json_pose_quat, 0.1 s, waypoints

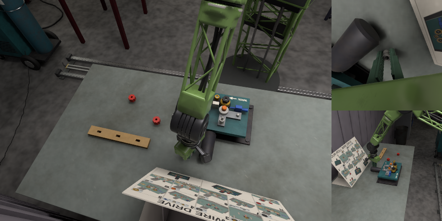R 963 222 851, 0 0 -100, 100 5 0, 16. Base. Camera 1200 421 1648, -34 -42 -84, -67 73 -10
{"arm": {"position": [0.963, 0.222, 0.851], "rotation": [0.001, 0.691, 0.723, 0.000], "gripper": 0.016}, "base": [0.000, 0.000, 0.000]}

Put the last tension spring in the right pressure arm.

{"arm": {"position": [0.961, 0.221, 0.871], "rotation": [0.000, 0.690, 0.724, 0.001], "gripper": 0.008}, "base": [0.000, 0.000, 0.001]}
